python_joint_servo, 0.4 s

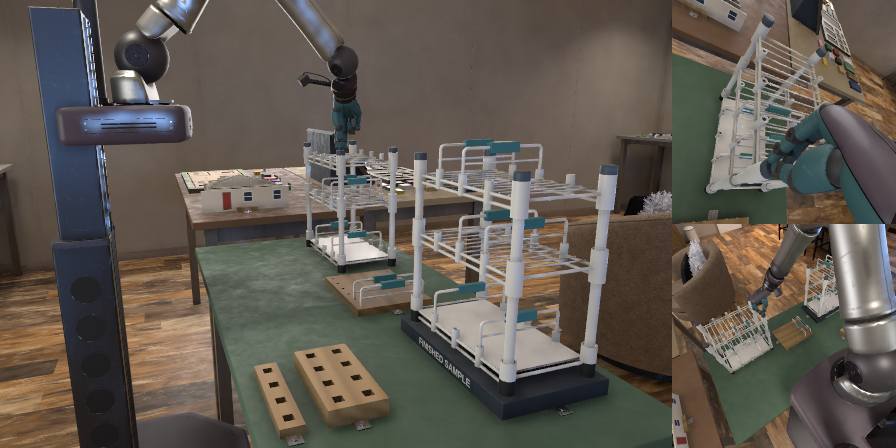R joints 11 42 7 98 -129 -41 66, 551 61 366, 0 0 -100, 39 92 0, 0, tips 15 42 124, 24 50 125, 6 50 124, -10 40 63, -21 38 54. Torso joints 887. Base. Camera 83 -1282 481, 31 92 -23, 95 -32 -1
arm.servo_j([0.197, 0.738, 0.119, 1.707, -2.244, -0.711, 1.151])
arm.gripper.move(0.000)
arm.move_thumb(0.015, 0.042, 0.124)
arm.move_index(0.024, 0.050, 0.125)
arm.move_middle(0.006, 0.050, 0.124)
arm.move_ring(-0.010, 0.040, 0.063)
arm.move_little(-0.021, 0.038, 0.054)
torso.move(0.887)
base.move(0.000, 0.000, 0.000)

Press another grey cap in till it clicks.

arm.servo_j([0.188, 0.709, 0.106, 1.703, -2.257, -0.737, 1.180])
arm.move_thumb(0.016, 0.045, 0.123)
arm.move_index(0.023, 0.047, 0.124)
arm.move_middle(0.006, 0.048, 0.123)
arm.move_little(-0.021, 0.038, 0.055)
